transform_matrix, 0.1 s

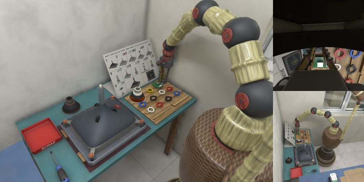R 587 -429 30, 1 0 -100, -98 18 -1, 26. Base. Camera 81 609 834, 45 -63 -63, -79 -61 5
matrix: -0.176 -0.984 0.007 0.587 -0.984 0.176 0.001 -0.429 -0.003 -0.006 -1.000 0.030; gripper: 0.026
base: 0.000 0.000 0.000

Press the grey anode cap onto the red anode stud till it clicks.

matrix: -0.176 -0.984 0.006 0.587 -0.984 0.176 0.002 -0.430 -0.003 -0.006 -1.000 0.030; gripper: 0.007
